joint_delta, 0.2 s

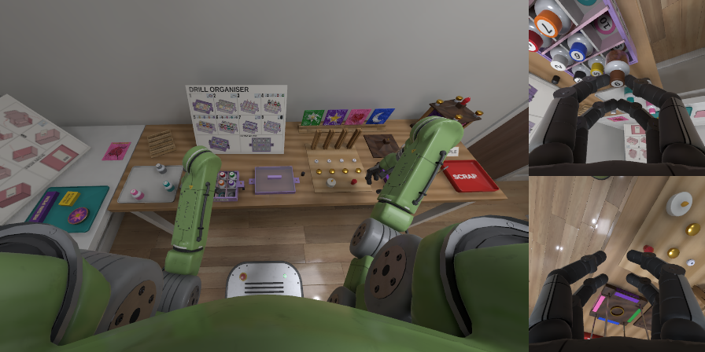R joints 35 -22 95 44 111 158 48, 408 -424 119, 0 0 -100, 88 48 0, 26, tips 18 -21 146, 18 21 147, -18 21 147, -18 -21 147. L joints -9 -52 88 78 16 -126 14, 431 262 96, 25 43 -87, -87 50 0, 15, tips 18 16 147, 18 -16 147, -18 -5 143, -18 7 143. Torso joints 653. Base. Camera 101 -2 685, 53 -1 -85, -2 -100 0

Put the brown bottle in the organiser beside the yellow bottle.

R500500500500500500500501t500500501i500501500m500501500r500499500 L503502499499499503496485t500489496i500514495m500504499r500496499 B500500500
